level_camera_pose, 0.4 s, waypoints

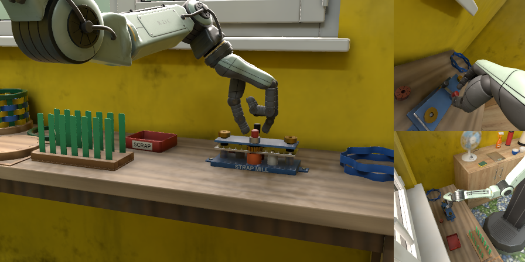R 127 208 925, 7 100 -1, 99 -7 -9, 12, tips 19 34 148, 20 78 150, 8 53 89, -14 48 79. Camera 304, 0 23 97, 100 0 0
R532552481507600499599493491012t500500500i500500500m500500500r500500500

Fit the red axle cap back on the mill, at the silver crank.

R532553481507600499599493491012i500501500
